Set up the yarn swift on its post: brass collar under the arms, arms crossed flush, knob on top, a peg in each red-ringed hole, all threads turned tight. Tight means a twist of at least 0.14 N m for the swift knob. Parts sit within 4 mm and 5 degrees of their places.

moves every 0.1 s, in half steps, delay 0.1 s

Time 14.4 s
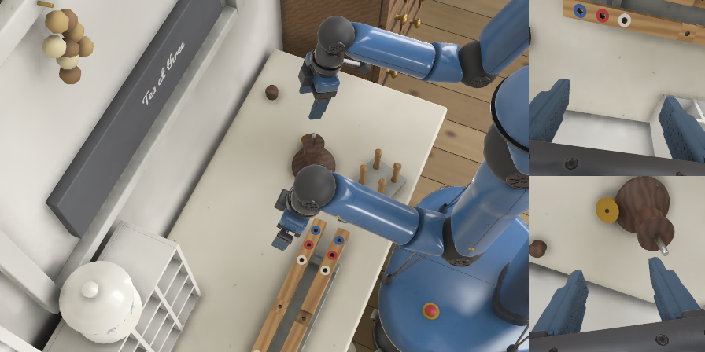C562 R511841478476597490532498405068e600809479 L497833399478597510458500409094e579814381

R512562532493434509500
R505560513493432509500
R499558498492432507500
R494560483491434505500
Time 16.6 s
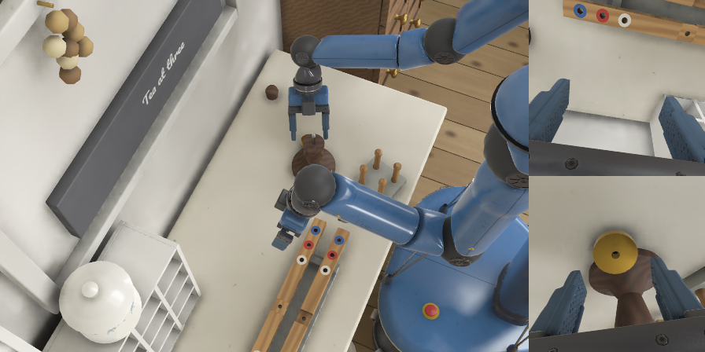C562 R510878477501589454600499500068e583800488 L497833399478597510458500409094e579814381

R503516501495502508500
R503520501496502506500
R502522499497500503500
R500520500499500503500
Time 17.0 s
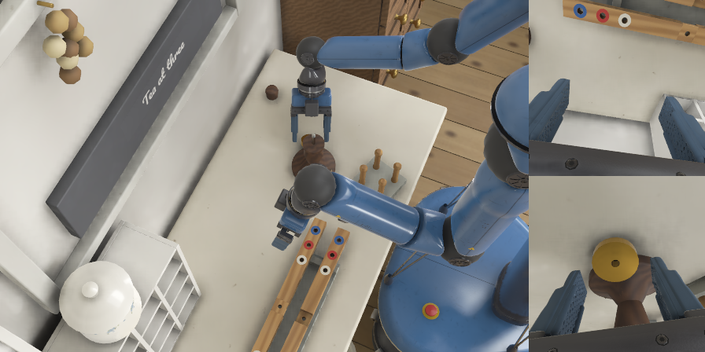C562 R510882477496587451600504499068e585801488 L497833399478597510458500409094e579814381

R498514501
R500508500
hold
R500500500
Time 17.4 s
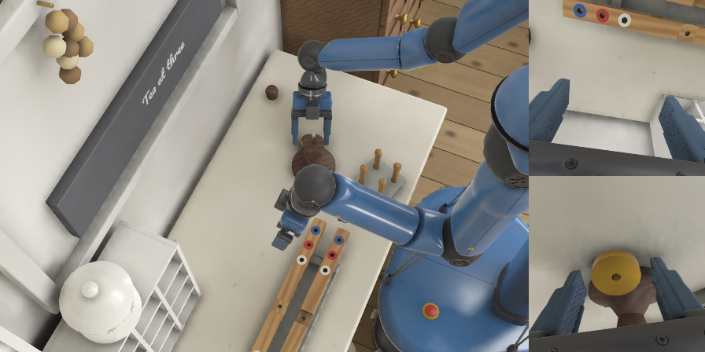C562 R510885477495587450600505499068e584800489 L497834399478597510458500409094e579814381

R500500500500500500467
hold
hold
hold
hold
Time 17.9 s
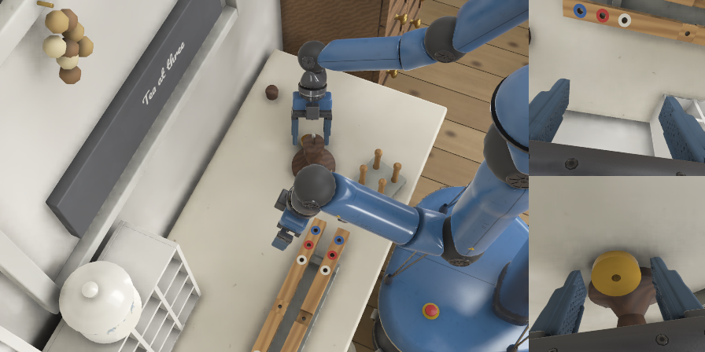C562 R510885477495587450600505499064e584800489 L497834399478597510458500409094e579814381

hold
hold
hold
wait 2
R498478501500502500500
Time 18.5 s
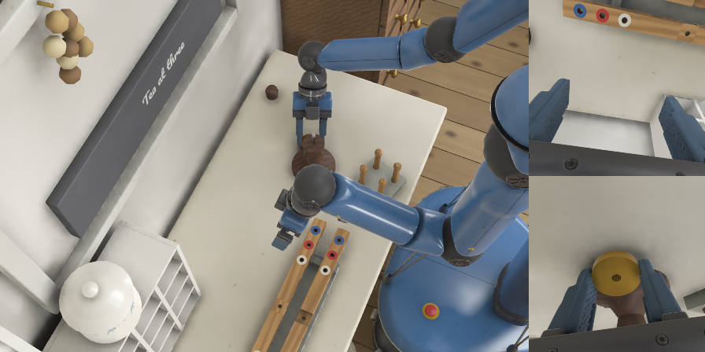C562 R510885477495587450600505499045e584800489 L497834399478597510458500409094e579814381

R492452501502506499500
R468430501509518496500
R448416498515530494500
R436404494521542492500
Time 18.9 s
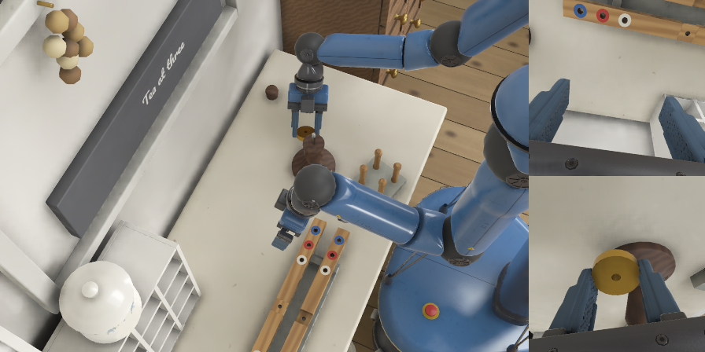C562 R506874477492589455599503489044e586802487 L497833399478597510458500409094e579814381

R439402491524550489500
R466400477523554487500
R500400460523554487500
R531412447522552485500
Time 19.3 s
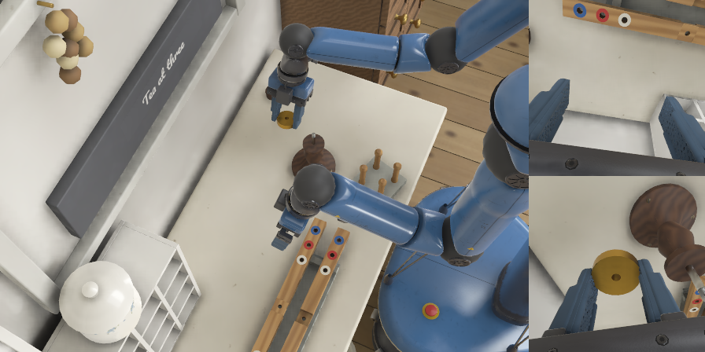C562 R496852473487596476588501453044e583801482 L497834399478597510458500409094e579814381

R548430446518548485500
R540472459512534487500
R521508477505518492500
R509518490502508495500
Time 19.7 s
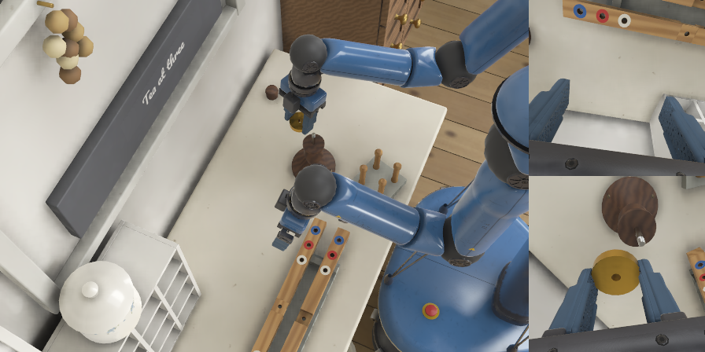C562 R504841463491599491570501429044e586803474 L497833398477597510458500409094e579814381

hold
hold
hold
R507500497
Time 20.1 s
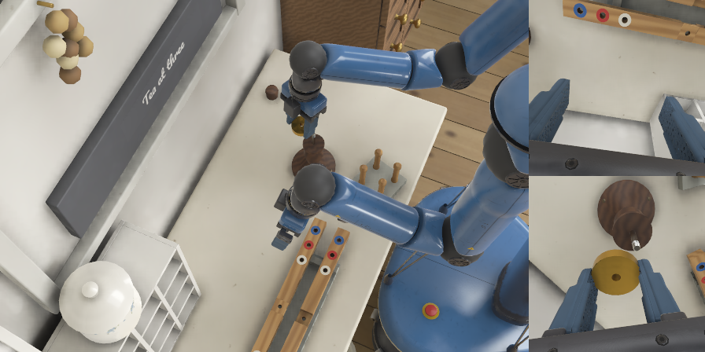C562 R504843463492599492569500427044e587803474 L497834399478597510458500409094e579814381

R516502496499500503500
R521504494
R522504491499500503500
R522506491
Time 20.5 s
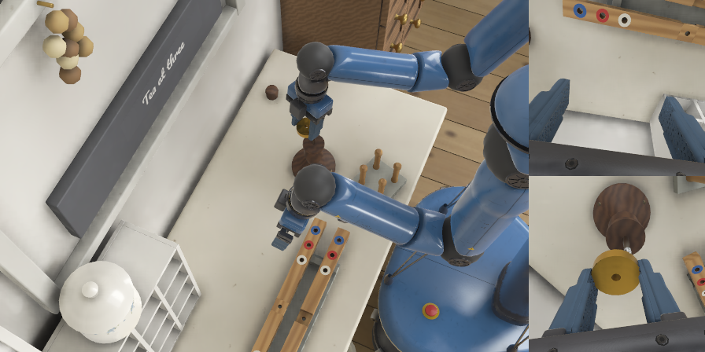C562 R508844462490599492569501427044e590805474 L497834399478597510458500409094e579814381

R517508494499500503500
R509508496
R504506499
R502508499
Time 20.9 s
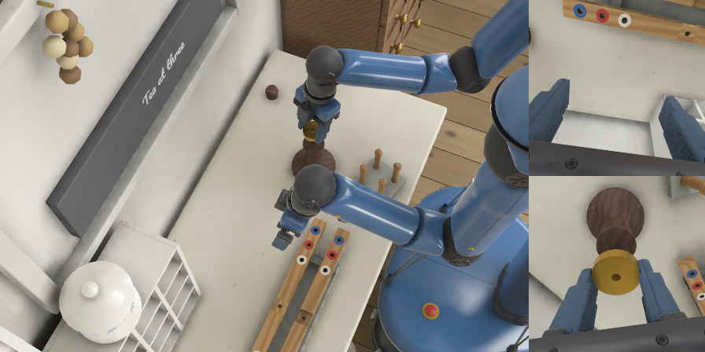C562 R511846461489599491569501427044e594807474 L497833399478597510458500409094e579814381

R502512499
R502512499
R500510500
R501510502
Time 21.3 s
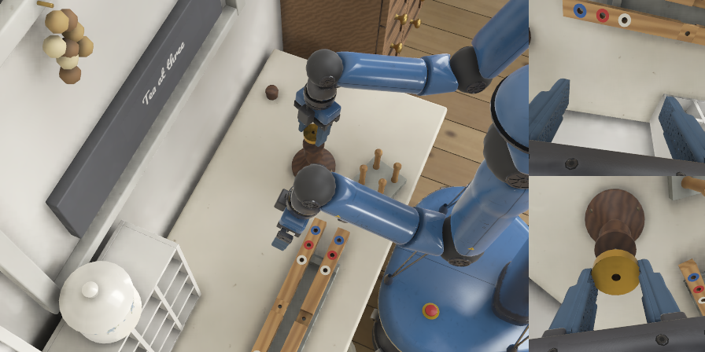C562 R511848460489599491569501427044e595807474 L497834399478597510458500409094e579814381

R501510502
R500506500
hold
hold
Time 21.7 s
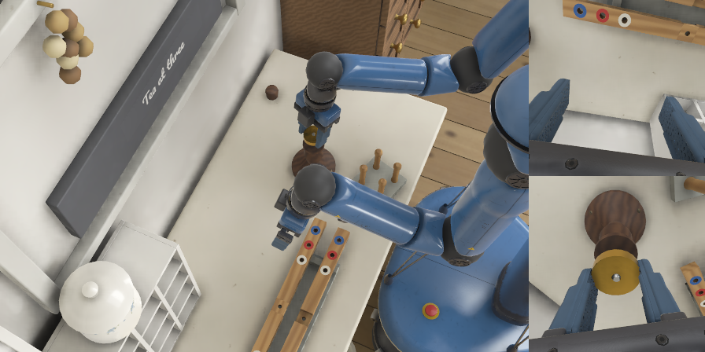C562 R511850461489599491569501427044e596807474 L497834399478597510458500409094e579814381

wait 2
R502510499
R502522499
R500528500
R500526500
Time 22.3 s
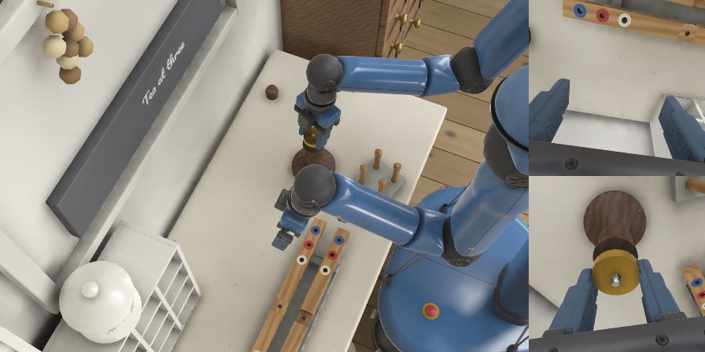C562 R511852461489599491569501427044e596808474 L497834399478597510458500409094e579814381

R501520502
R501512502
R502504499
hold
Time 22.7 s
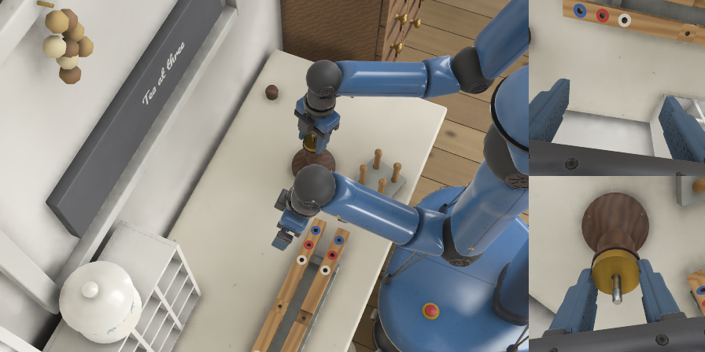C562 R511858461489599491569501427044e597808474 L497834399478597510458500409094e579814381

hold
R500500500
R500500500500500500524
hold
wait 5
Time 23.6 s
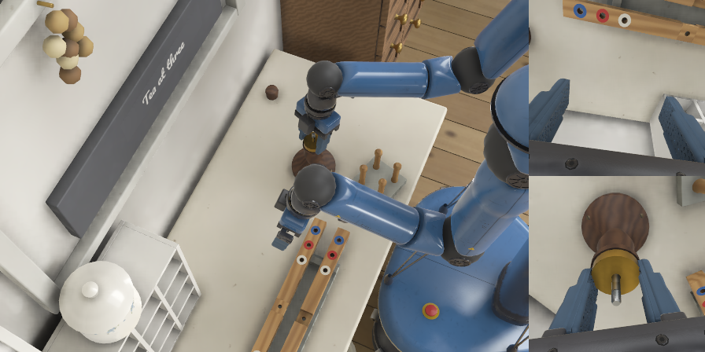C562 R511858461489599491569501427044e597808474 L497834399478597510458500409094e579814381

hold
hold
hold
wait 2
R502480499 L503510492500514500460
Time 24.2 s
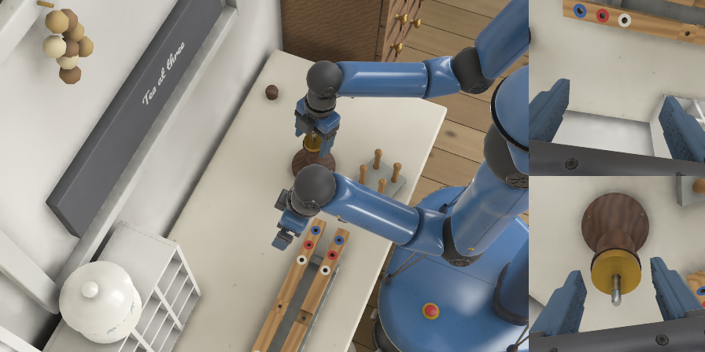C562 R511858461489599491569501427068e597808474 L497833399478597510458500409094e579814381

R508462503 L506522483500530500460
R536462521500502500500 L511536468497548499460
R568472538502504499500 L515546460497564499500
R589486548501506497500 L518552457497570499500
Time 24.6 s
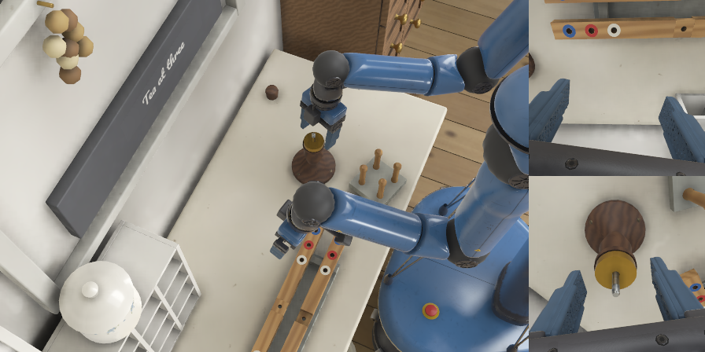C562 R514852463489599491568501427068e599809475 L498838395481597514439499421094e582815380

R597498553501506497500 L518554457498572501466
R600506556501506497500 L517554455498572501500
R601508558501506497500 L516554453496572500500
R601508558501506497500 L516556453496574500500
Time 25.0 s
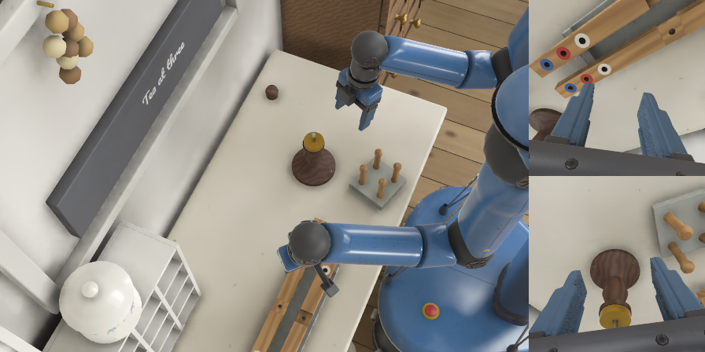C562 R537850475489599493564501423068e618814477 L502852384493597522405499470046e584815379

R600508556501506497500 L516558453496574500500
R602508555501506497500 L516558453496572501500
R602508555501506497500 L515560456498566501500
R598508555501506497500 L513554465497550499500
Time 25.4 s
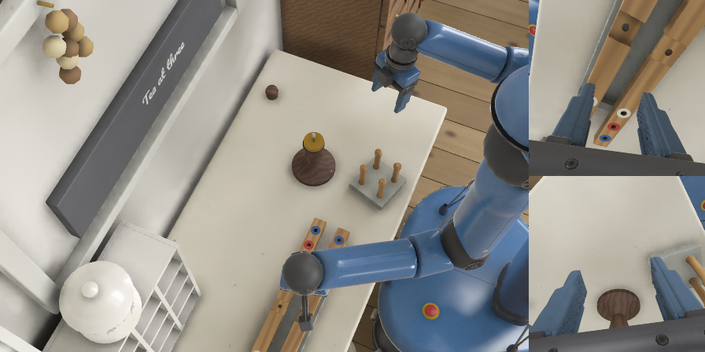C562 R560852488490599493561501421068e638814476 L506865374504598520403499524046e582815379

R590508551501506497500 L507542480497530499500
R571506540501504497500 L503524490498514501500
R546504525501502497500 L499508498
R522504513
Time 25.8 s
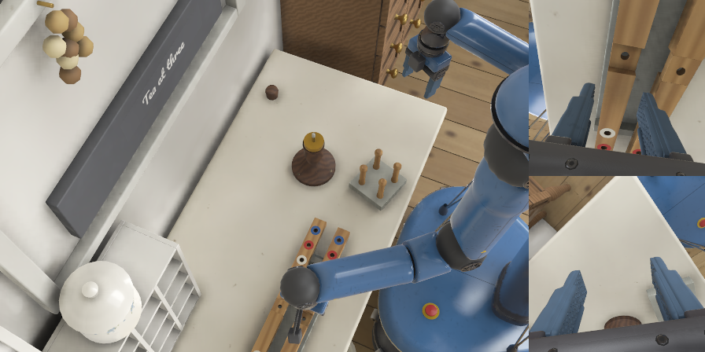C562 R577853497491599494558500418068e652812468 L507873370509598518410500543046e580814378

hold
hold
hold
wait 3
L501498502
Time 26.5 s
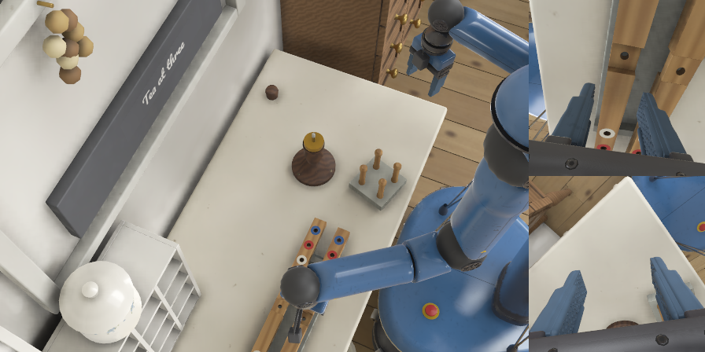C562 R578854498492599494558500418068e653811466 L507873370509598518410500543046e580814378

hold
hold
hold
L500510500
L500522500
